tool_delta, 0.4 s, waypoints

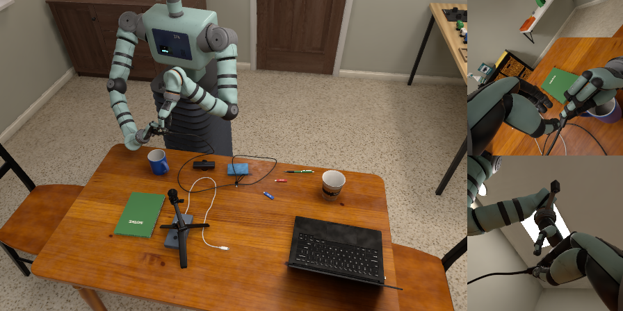R -324 932 1124, 91 1 -41, 3 -100 4, 0, tips 13 33 104, 14 46 106, 5 38 52. L -310 898 1117, 0 100 0, 40 0 92, 20, tips 13 -23 104, 18 -54 105, 4 -56 105. Base. Camera 1151, -3 69 72, 100 4 0

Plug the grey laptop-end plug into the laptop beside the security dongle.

R500500500500501506500t502514494i503483493m500500500 L500500498500500500502t500501500i500498500m500500500 B500500500
